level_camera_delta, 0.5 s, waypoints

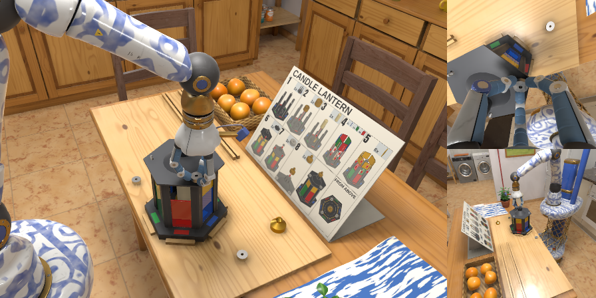R -42 560 628, -3 100 6, -43 4 -90, 19, tips 0 -18 146, 12 9 144, -18 7 146. Base. Camera 763, 2 61 79, 100 -3 0

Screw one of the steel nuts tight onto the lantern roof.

R499496500498555503506t500496500i502502501m498501500 B500500500
